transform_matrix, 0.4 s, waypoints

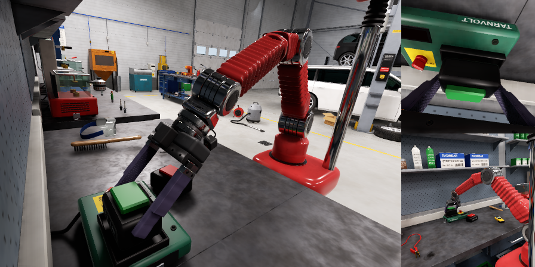R 843 145 107, 68 1 -74, -1 100 1, 110. Camera 936 452 358, -59 -74 -32, -80 60 7
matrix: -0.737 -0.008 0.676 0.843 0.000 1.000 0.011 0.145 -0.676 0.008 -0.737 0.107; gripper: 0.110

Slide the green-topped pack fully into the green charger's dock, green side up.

matrix: -0.738 -0.012 0.675 0.843 -0.003 1.000 0.014 0.145 -0.675 0.008 -0.738 0.093; gripper: 0.092
